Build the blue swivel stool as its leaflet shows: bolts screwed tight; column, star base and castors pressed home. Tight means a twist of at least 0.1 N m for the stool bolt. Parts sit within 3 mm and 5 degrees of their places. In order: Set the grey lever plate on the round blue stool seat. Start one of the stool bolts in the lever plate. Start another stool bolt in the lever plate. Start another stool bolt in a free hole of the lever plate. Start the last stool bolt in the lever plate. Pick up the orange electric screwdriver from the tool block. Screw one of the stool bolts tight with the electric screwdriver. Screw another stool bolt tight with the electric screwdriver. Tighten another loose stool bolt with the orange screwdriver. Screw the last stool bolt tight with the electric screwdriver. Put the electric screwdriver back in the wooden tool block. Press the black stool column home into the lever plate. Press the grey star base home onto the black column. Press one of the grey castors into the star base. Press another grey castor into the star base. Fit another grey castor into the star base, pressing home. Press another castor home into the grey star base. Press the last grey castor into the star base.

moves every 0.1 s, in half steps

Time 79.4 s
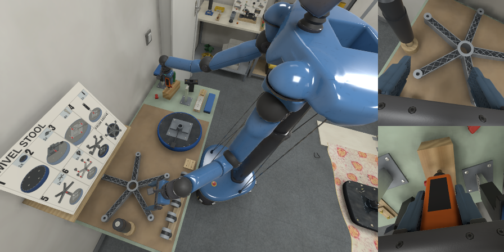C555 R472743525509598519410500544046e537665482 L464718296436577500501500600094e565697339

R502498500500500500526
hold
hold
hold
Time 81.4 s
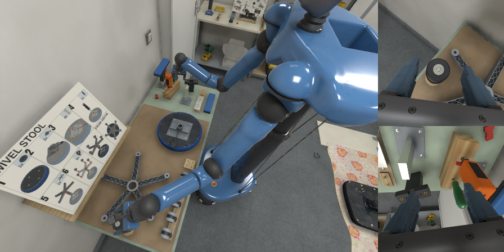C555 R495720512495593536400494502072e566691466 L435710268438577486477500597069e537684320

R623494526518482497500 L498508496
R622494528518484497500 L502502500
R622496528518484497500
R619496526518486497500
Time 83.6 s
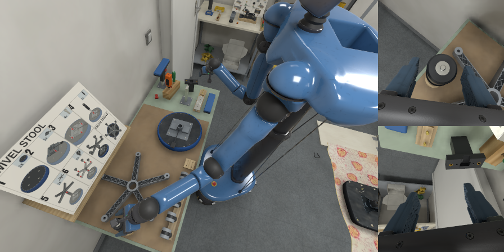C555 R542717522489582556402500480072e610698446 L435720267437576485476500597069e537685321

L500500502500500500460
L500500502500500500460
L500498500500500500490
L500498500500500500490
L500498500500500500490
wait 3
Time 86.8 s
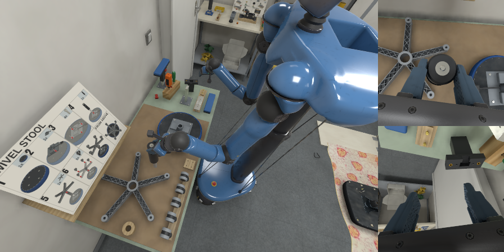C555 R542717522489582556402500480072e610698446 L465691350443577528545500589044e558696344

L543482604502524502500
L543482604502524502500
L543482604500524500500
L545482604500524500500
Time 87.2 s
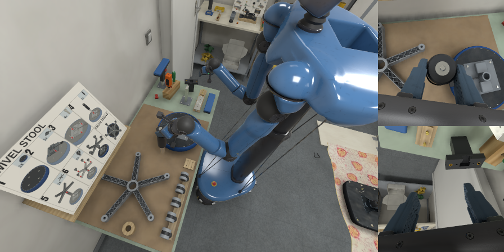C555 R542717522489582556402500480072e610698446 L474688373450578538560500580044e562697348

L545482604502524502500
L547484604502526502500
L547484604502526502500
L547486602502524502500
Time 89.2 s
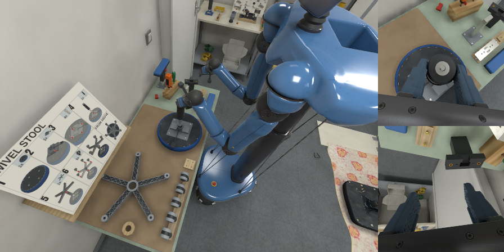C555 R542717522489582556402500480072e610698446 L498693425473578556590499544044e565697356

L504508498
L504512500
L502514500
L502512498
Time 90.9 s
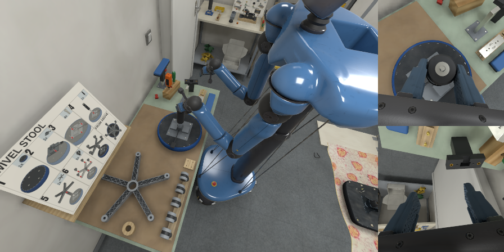C555 R543717521488582556402500480072e610698446 L498703425473578556590500544044e569698353

L498516506498500496500
L502502500502500498500
L502492500
L502486502
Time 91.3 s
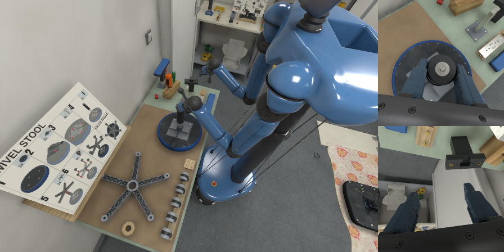C555 R542718523489582556402500480072e610698447 L498703425473578556590500544044e570698353

L502484502
hold
hold
hold
L502488502
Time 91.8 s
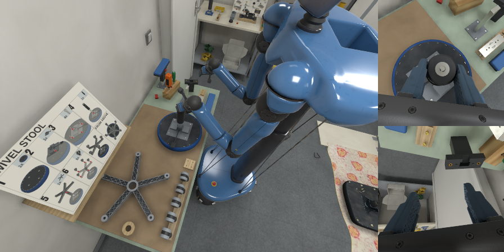C555 R542717522489582556402500480072e610698447 L498703425473579556590500544044e570698353

L502496502502498500525
L502498502
hold
hold
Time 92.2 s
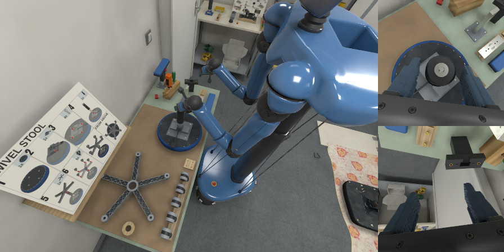C555 R542717522489582556402500480072e610698446 L498703425473578556590500544069e570698353

hold
hold
L500496498
L500476498
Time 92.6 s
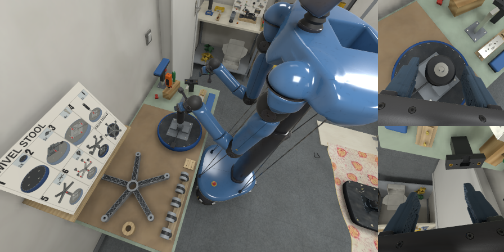C555 R542717522489582556402500480072e610698446 L498702425473578556590499544069e570698353

L500454496500500498515
L489446477502494496500
L473454449502488494500
L456484424500482494500
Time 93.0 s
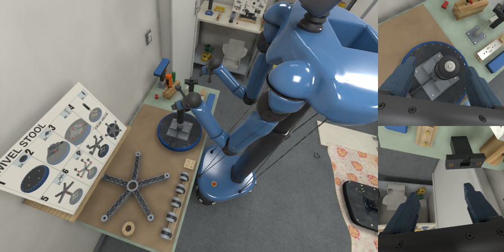C555 R542718523489582556402500480072e610698446 L494692417472579555587496550084e565697355

L443514409500480496500
L437536403498480496500
L435546405498480498500
L435552409498480500500
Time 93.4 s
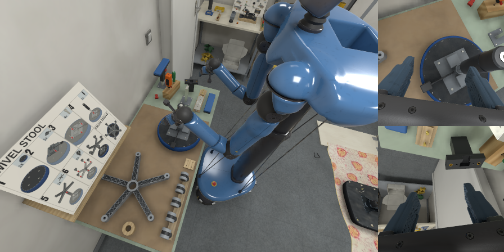C555 R542717522489582556402500480072e610698446 L480700396466580550578494562084e565698351

L436554413496480500500
L436556413496478500500
L436556413498478500500
L436558413498480502500
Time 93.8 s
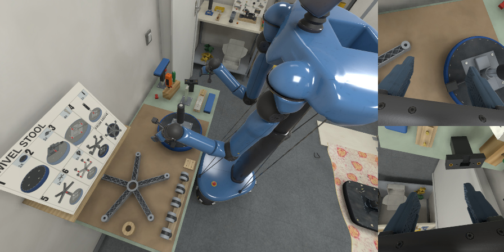C555 R542717522489582556402500480072e610698446 L467712377459580543568495574084e564698349

L435558411498480502500
L435558411498480502500
L436558413496480504500
L436558413496480504500
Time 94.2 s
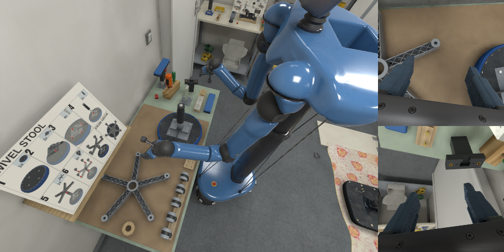C555 R542717522489582556402500480072e610698446 L453725358452580536556496583084e559697346

L436560413498480504500
L436560415498482504500
L438560415498480504500
L438564415498480506500
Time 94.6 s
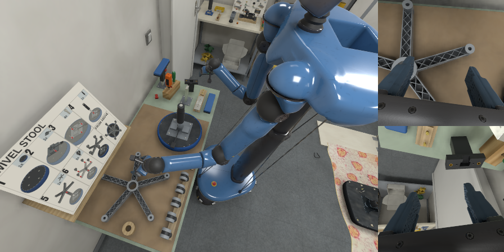C555 R542717522489582556402500480072e610698446 L439738339446579528544498590084e550694341

L440566419498480506500
L448568429498478506500
L459568442498480506500
L474558465498486504500
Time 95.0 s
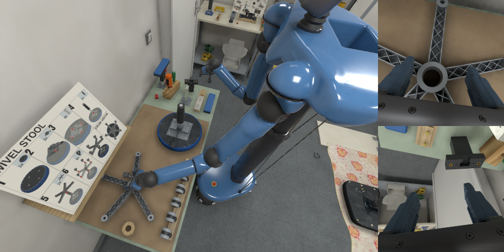C555 R542717522489582556402500480072e610698446 L429753324439577520530499595084e540690336

L487540485
L496522496
hold
hold
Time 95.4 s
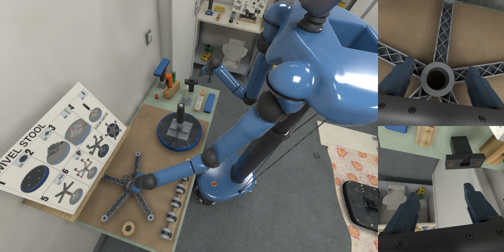C555 R542717522489582556402500480072e610698446 L428757323438576519529500596084e537688335

hold
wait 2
L500500502
L500502502
hold
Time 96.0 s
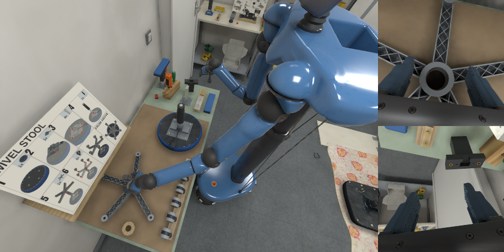C555 R542717522489582556402500480072e610698446 L428758323438577519529500596084e537688335

hold
hold
L500512500
L502526498500498500500
L502530498
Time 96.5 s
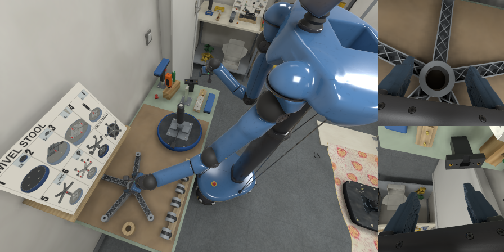C555 R542717522489582556402500480072e610698446 L428761323438577518529500596084e536687335

L500526498
L500522500
L502520500
hold
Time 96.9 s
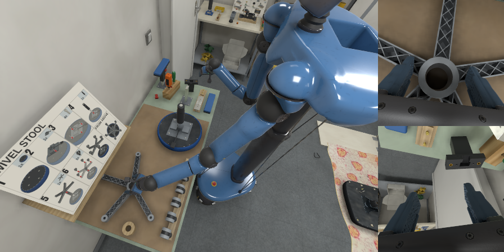C555 R542717522489582556402500480072e610698446 L428766323438577518528500596084e533686334

L500502500
hold
L500500500500500500460
L500500500500500500460
L500500500500500500460
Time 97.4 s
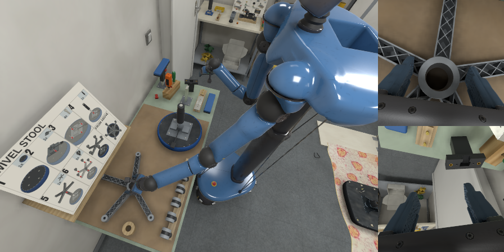C555 R542717522489582556402500480072e610698446 L428766323438576518528500596080e533686334

L502500500500500500460
L502500500500500500460
L502500500500500500490
L502500500500500500490
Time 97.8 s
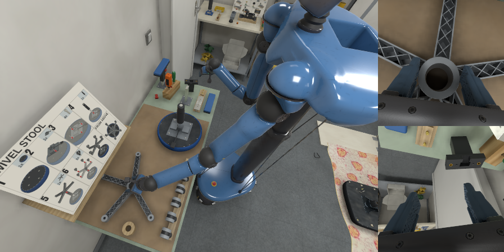C555 R542717522489582556402500480072e610698446 L428766323438576518528500596067e533686334

L502500500500500500490
hold
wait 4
L500486500
L502468502500502500500
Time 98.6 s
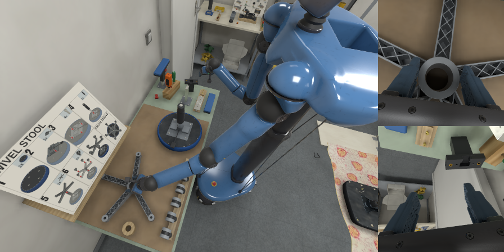C555 R542718522489582556402500480072e610698446 L429765323439577518528500596067e534686334

L502442506500506502500
L511424513500510502500
L527408529500512502500
L540404542500516504500
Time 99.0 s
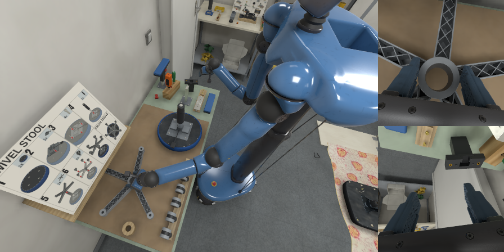C555 R542717522489582556402500480072e610698446 L433750328441577523536500593067e542690337

L549412552500520504500
L555420553500524504500
L561424553502526502500
L565428555502526502500
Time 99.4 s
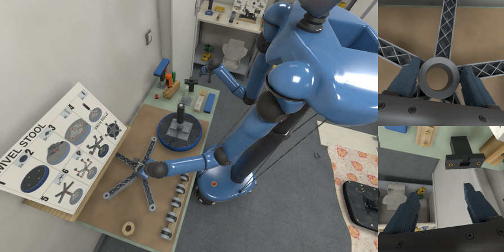C555 R542717522489582556402500480072e610698446 L445734339446577534552499585067e553695341

L569434557500526504500
L573438558500526504500
L575442560502524502500
L577444560502522502500
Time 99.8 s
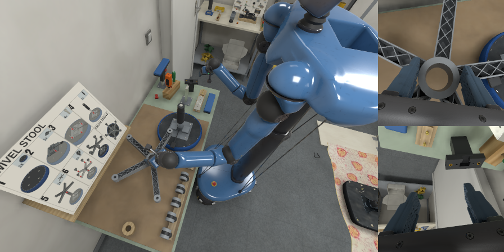C555 R542717522489582556402500480072e610698446 L461722352452577543567500574067e563697344

L575448562500520502500
L573448564502518502500
L571448566502514502500
L570446569502512502500
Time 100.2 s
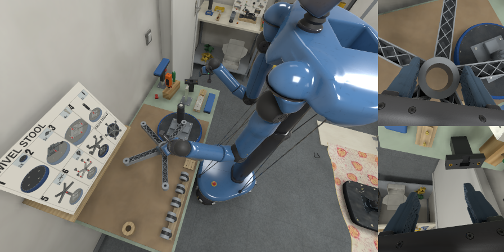C555 R542717522489582556402500480072e610698446 L477712365457577548575500566067e574698347

L564446573502512502500
L560444575502510502500
L554440577502508502500
L546438578502508500500
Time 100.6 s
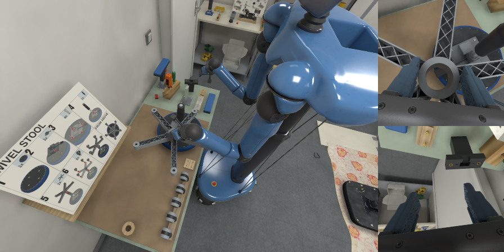C555 R542717522489582556402500480072e610698446 L489701382460577550579500562067e581698347

L536436580502508502500
L530434583502508502500
L524434587502508502500
L517434589502508502500
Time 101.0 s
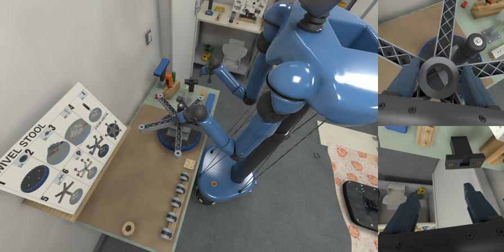C555 R542717522489582556402500480072e610698446 L495689399462577552581500559067e574698349

L509438592502510502500
L505446594502512502500
L505464598502512502500
L505482594502512500500
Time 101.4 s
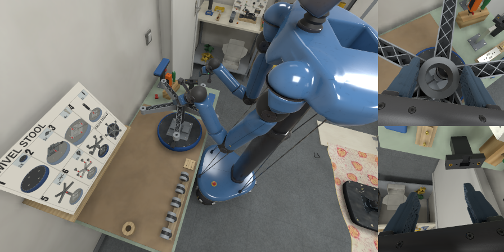C555 R542718522489582556402500480072e610698446 L496680420466577554585501552067e560696358

L505502564502510500500
L504514532
L504512510
hold
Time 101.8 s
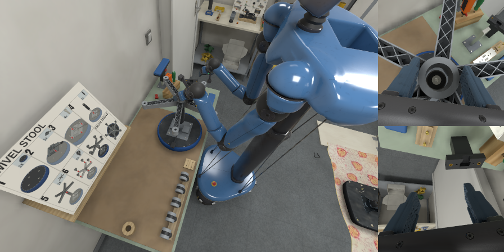C555 R542717522489582556402500480072e610698446 L497683427468576556587500550067e560696361

hold
hold
hold
hold
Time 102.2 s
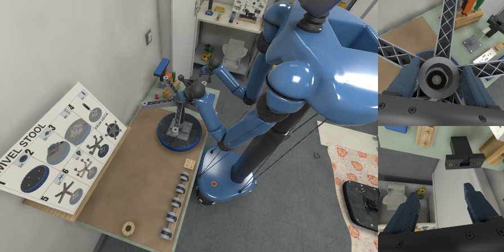C555 R542718522489582556402500480072e610698446 L496683427468576556587500549067e560696361

hold
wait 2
L504498498
L504504496
L504508496
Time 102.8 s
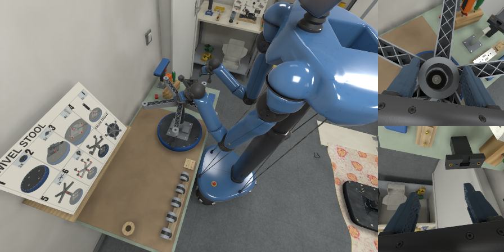C555 R542717522489582556402500480072e610698446 L497684427468576556587500549067e561696360

L504512496498500500500
L504514498
L502518498
L502526498
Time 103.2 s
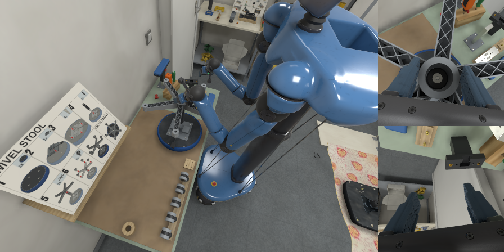C555 R542717522489582556402500480072e610698446 L497688427468577556587500549067e563697358

L502534498
L502534498
L502530498
L502526500498500500500
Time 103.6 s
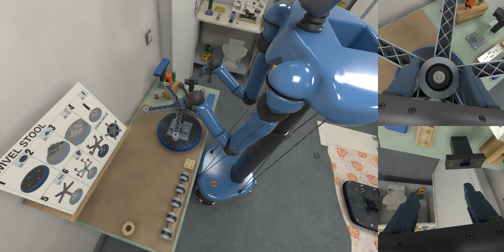C555 R542717522489582556402500480072e610698446 L497696427468577556587500549067e568698355

L502524500496500498500
L502526500
L502536500494500496500
L500538500
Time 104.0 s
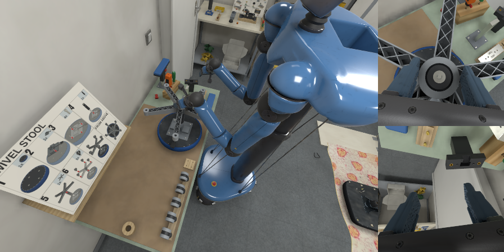C555 R543717522488582556402500480072e610698446 L497698427468576556587500549067e568698354

L500534500
L502520498496500498500
L502504498498500500500
L502496498
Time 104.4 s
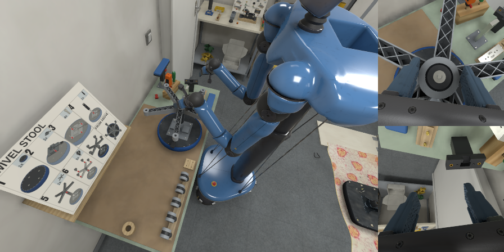C555 R542718522489582556402500480072e610698446 L497698427468576556587500549067e569698354

L502488498
hold
hold
hold
hold
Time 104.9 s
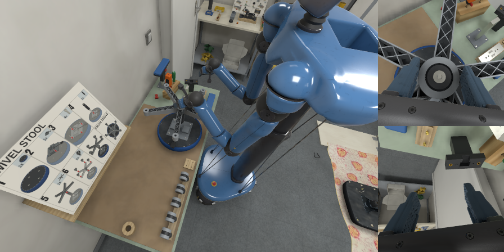C555 R542717522489582556402500480072e610698446 L497698427468577555587500550067e568698355

L502490498
L502496500502500502519
hold
hold
hold
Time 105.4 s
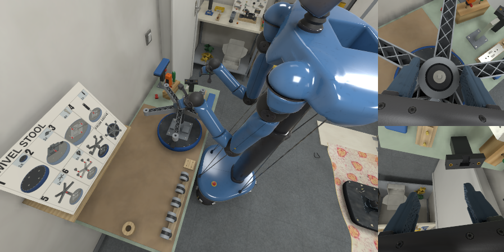C555 R542717522489582556402500480072e610698446 L497697427468577556587500549071e568698355

L502500498
hold
L502500498
L500476498
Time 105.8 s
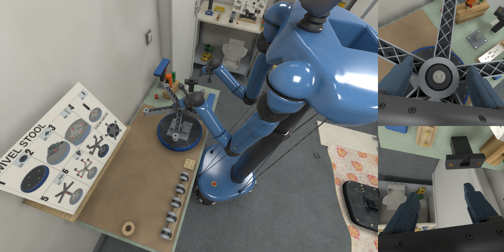C555 R542717522489582556402500480072e610698446 L497697427468577556587501550086e568698354

L500454494498504502482
L500454464491522512500
L498464428485538525500
L499488398481542527500
